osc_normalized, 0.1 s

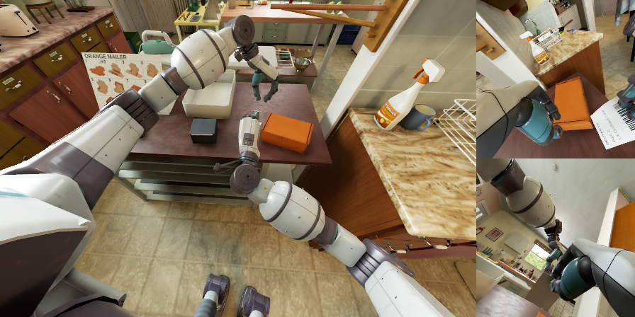R 646 121 192, 89 8 -44, 44 6 90, 0, tips 22 51 152, 29 66 154, 6 67 154. L 810 116 203, -4 4 -100, -28 96 5, 12, tips 21 -42 153, 29 -74 154, 6 -75 154. Base. Head 18 55. Camera 178 22 624, 55 18 -82, 31 -95 0

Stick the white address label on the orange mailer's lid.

[0.088, -0.124, 0.000, 0.003, -0.010, -0.027, 1.00, 0.000, 0.000, 0.000, 0.000, 0.000, 0.000, 0.000, 0.000, 0.000, 0.017, -0.064, -0.100, 0.000, 0.000, 0.000, 0.80, 0.000, 0.000, 0.000, 0.000, 0.000, 0.000, 0.000, 0.000, 0.000, 0.000, 0.000, 0.000, 0.000, 0.000]
